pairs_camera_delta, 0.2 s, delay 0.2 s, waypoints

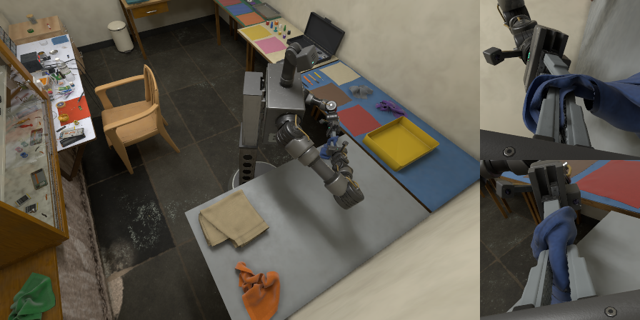R 602 -102 1478, 18 -54 82, 98 17 -10, 17. L 606 -130 1497, -19 79 -59, -8 58 81, 4. Base. Camera 2038, 1 -56 -83

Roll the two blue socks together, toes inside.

R: position x=-2 y=-2 z=+2 rotation rx=-0.2 ry=+0.0 rz=-0.7 grip=-6 | L: position x=+1 y=+1 z=-1 rotation rx=+0.0 ry=-0.2 rz=-0.3 grip=+1 | base forward=+0 left=+0 turn_left=+0.1
